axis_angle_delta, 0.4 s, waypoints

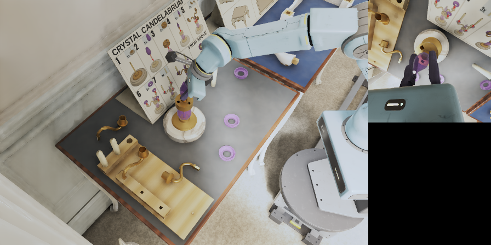R 706 -50 185, 50 1 -87, 0 -100 0, 23. Camera 708 526 878, 0 -55 -84, -100 1 -1

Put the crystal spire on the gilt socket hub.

position: 0.0 0.1 -0.1; rotation: 1.00 0.04 0.00 0.4; gripper: 3.8
